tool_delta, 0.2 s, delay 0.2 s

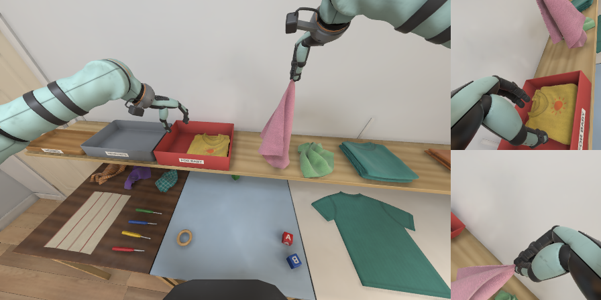R 185 111 430, 2 99 14, 11 -14 98, 0, tips 12 36 104, 18 41 105, 4 35 103. L -157 259 429, 10 99 9, -72 13 -68, 49, tips 12 -8 105, 18 -70 105, 3 -70 105. Base. Head 0 40. Camera 793, 0 65 76, 100 0 0

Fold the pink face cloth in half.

R500500500t505524486i497480489m500495497 L500500500500500500501t500500500i500500500m500500500 B500500500 E500500
